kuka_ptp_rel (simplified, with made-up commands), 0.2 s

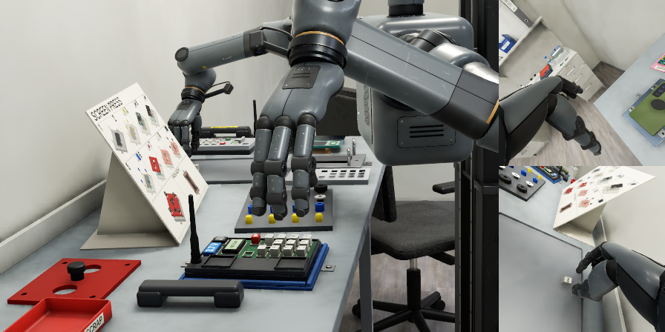R joints 63 86 -80 55 149 -76 -92, 522 -555 58, 0 4 -100, 45 89 4, 12, tips 16 27 124, 25 66 125, 6 44 75, -13 40 66. L joints -42 61 65 134 53 -106 61, 283 597 249, -2 2 -100, -39 -92 -1, 96, tips 17 13 122, 29 -106 123, 6 -107 125, -18 -107 121. Torso joints 635. Base. Camera 297 1381 460, 4 -97 -23, -100 -2 -6

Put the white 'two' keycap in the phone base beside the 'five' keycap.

R: PTP_REL {A1 -0.89, A2 0.48, A3 -0.02, A4 1.45, A5 0.36, A6 1.22, A7 -0.25}
R: GRIP(11.3)
